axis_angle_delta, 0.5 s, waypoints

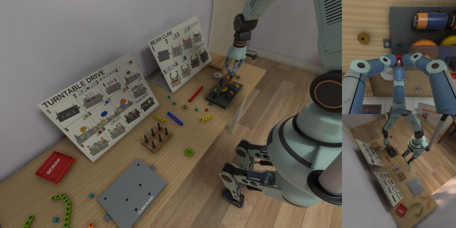R 351 -209 813, 0 0 -100, 50 87 0, 12, tips 0 -14 147, 12 7 147, -12 7 147. Base. Camera 95 562 1355, 46 -46 -76, -76 -65 -6

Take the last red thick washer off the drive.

position: -0.1 0.0 0.1; gripper: 0.0; thumb: 0.0 1.0 -0.3; index: -1.3 -0.7 -0.6; middle: 1.3 -0.7 -0.6
base: 0.0 0.0 0.0
